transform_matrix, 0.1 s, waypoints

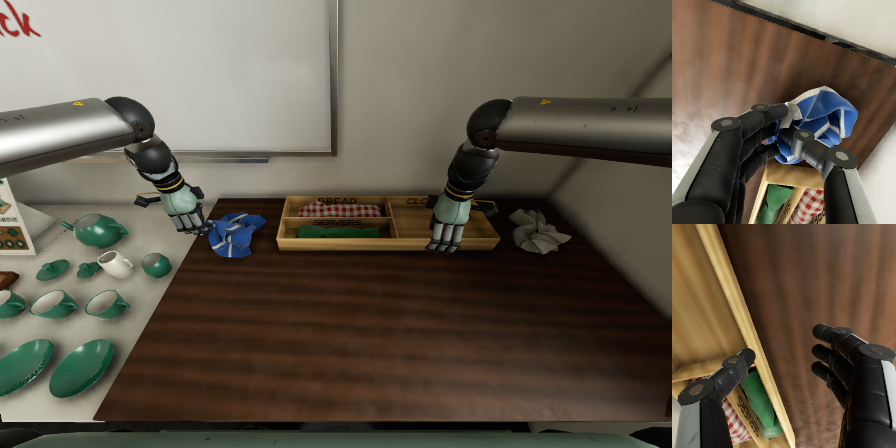R 534 -270 155, 0 1 -100, -99 16 0, 60, tips 0 -40 145, 23 38 146, 0 38 147, -23 37 147. L 584 394 145, 6 0 -100, 98 20 6, 1, tips 0 5 142, 23 -4 144, 0 -13 147, -23 -6 144. Base. Head 0 46. Camera 136 1 615, 69 0 -72, 0 -100 0
right matrix: -0.155 -0.988 -0.002 0.534 -0.988 0.155 0.010 -0.270 -0.009 0.004 -1.000 0.155; gripper: 0.060; thumb: 0.000 -0.040 0.145; index: 0.023 0.038 0.146; middle: 0.000 0.038 0.147; ring: -0.023 0.037 0.147
left matrix: -0.197 0.978 0.062 0.584 0.980 0.198 -0.001 0.394 -0.013 0.060 -0.998 0.145; gripper: 0.001; thumb: 0.000 0.005 0.142; index: 0.023 -0.004 0.144; middle: 0.000 -0.013 0.147; ring: -0.023 -0.006 0.144
base: 0.000 0.000 0.000
head: 0.000 0.799

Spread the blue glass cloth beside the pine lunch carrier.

right matrix: -0.155 -0.988 -0.001 0.534 -0.988 0.155 0.011 -0.270 -0.011 0.003 -1.000 0.154; ring: -0.023 0.036 0.147
left matrix: -0.179 0.981 0.069 0.576 0.984 0.180 -0.003 0.376 -0.015 0.068 -0.998 0.201; gripper: 0.000; thumb: 0.000 -0.003 0.138; index: 0.023 -0.003 0.143; middle: 0.000 -0.003 0.144; ring: -0.023 -0.004 0.143
head: 0.004 0.795
